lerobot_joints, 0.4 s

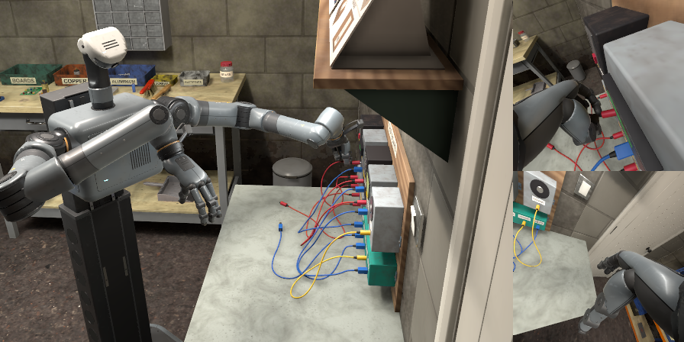R joints 80 59 -49 113 -113 95 -114, 495 -51 345, 1 0 -100, 100 0 1, 96, tips 17 -13 122, 29 106 123, 6 107 125, -18 107 121. L joints 7 73 -4 94 41 -104 140, 472 646 189, 34 11 -93, 64 -75 15, 0, tips 14 -43 106, 25 -54 109, 6 -45 65, -13 -42 59. Torso joints 705. Base. Camera 1382 -767 1002, -62 65 -45, 73 68 -3
{"right_j1.pos": 79.9, "right_j2.pos": 58.5, "right_j3.pos": -48.6, "right_j4.pos": 112.6, "right_j5.pos": -112.7, "right_j6.pos": 95.1, "right_j7.pos": -114.2, "right_grip.pos": 100, "right_thumb_x.pos": 16.8, "right_thumb_y.pos": -12.7, "right_thumb_z.pos": 121.9, "right_index_x.pos": 29.1, "right_index_y.pos": 106.0, "right_index_z.pos": 123.5, "right_middle_x.pos": 5.6, "right_middle_y.pos": 107.0, "right_middle_z.pos": 124.6, "right_ring_x.pos": -18.0, "right_ring_y.pos": 106.8, "right_ring_z.pos": 121.1, "left_j1.pos": 7.2, "left_j2.pos": 73.3, "left_j3.pos": -4.0, "left_j4.pos": 93.8, "left_j5.pos": 41.5, "left_j6.pos": -103.9, "left_j7.pos": 140.1, "left_grip.pos": 0, "left_thumb_x.pos": 13.6, "left_thumb_y.pos": -43.2, "left_thumb_z.pos": 105.9, "left_index_x.pos": 24.6, "left_index_y.pos": -54.1, "left_index_z.pos": 108.5, "left_middle_x.pos": 5.6, "left_middle_y.pos": -45.0, "left_middle_z.pos": 65.2, "left_ring_x.pos": -13.4, "left_ring_y.pos": -41.8, "left_ring_z.pos": 58.6, "t1.pos": 704.9, "forward.pos": 0.0, "left.pos": 0.0, "turn_left.pos": 0.0}

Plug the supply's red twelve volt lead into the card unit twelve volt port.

{"right_j1.pos": 79.8, "right_j2.pos": 58.8, "right_j3.pos": -48.5, "right_j4.pos": 112.8, "right_j5.pos": -112.6, "right_j6.pos": 95.0, "right_j7.pos": -114.3, "right_grip.pos": 100, "right_thumb_x.pos": 16.8, "right_thumb_y.pos": -12.7, "right_thumb_z.pos": 121.9, "right_index_x.pos": 29.1, "right_index_y.pos": 105.9, "right_index_z.pos": 123.5, "right_middle_x.pos": 5.6, "right_middle_y.pos": 107.0, "right_middle_z.pos": 124.6, "right_ring_x.pos": -18.0, "right_ring_y.pos": 106.8, "right_ring_z.pos": 121.1, "left_j1.pos": 12.7, "left_j2.pos": 72.7, "left_j3.pos": -7.7, "left_j4.pos": 90.2, "left_j5.pos": 40.7, "left_j6.pos": -103.0, "left_j7.pos": 138.8, "left_grip.pos": 0, "left_thumb_x.pos": 20.5, "left_thumb_y.pos": -59.3, "left_thumb_z.pos": 96.2, "left_index_x.pos": 22.6, "left_index_y.pos": -35.5, "left_index_z.pos": 95.5, "left_middle_x.pos": 5.6, "left_middle_y.pos": -45.0, "left_middle_z.pos": 64.5, "left_ring_x.pos": -13.4, "left_ring_y.pos": -42.8, "left_ring_z.pos": 57.7, "t1.pos": 705.2, "forward.pos": 0.0, "left.pos": 0.0, "turn_left.pos": 0.0}
